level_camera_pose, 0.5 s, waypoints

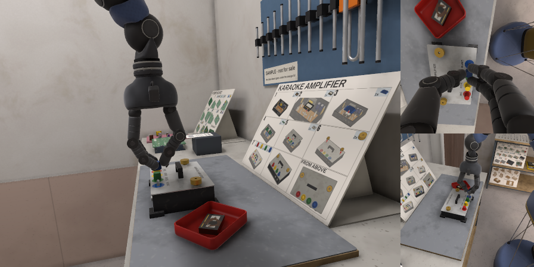R -104 133 531, 0 100 1, -98 1 -21, 1, tips 0 -13 176, 15 10 178, -15 10 178. Base. Camera 252, -1 16 99, 100 7 0
R474533383500600501402501479001t500500500i500500500m500500500 B500500500

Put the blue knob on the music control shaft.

R474538381500600500402500479000t500509496i500493497m500493497
